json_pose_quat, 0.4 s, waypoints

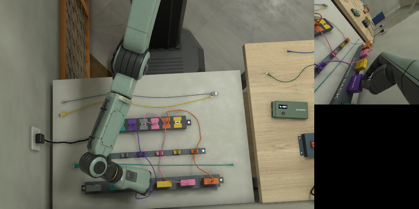R 722 -112 970, 33 4 -94, 13 99 9, 0, tips 19 46 148, 22 67 149, 8 54 76, -13 50 68. Base. Camera 686 -52 2269, -20 1 -98, 5 100 0
{"arm": {"position": [0.722, -0.112, 0.970], "rotation": [0.168, 0.073, 0.983, 0.031], "gripper": 0.000, "thumb": [0.019, 0.046, 0.148], "index": [0.022, 0.067, 0.149], "middle": [0.008, 0.054, 0.076], "ring": [-0.013, 0.050, 0.068]}, "base": [0.000, 0.000, 0.000]}

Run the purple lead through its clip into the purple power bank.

{"arm": {"position": [0.724, -0.113, 0.967], "thumb": [0.021, 0.059, 0.143], "index": [0.024, 0.054, 0.145], "middle": [0.008, 0.053, 0.076], "ring": [-0.013, 0.051, 0.068]}}
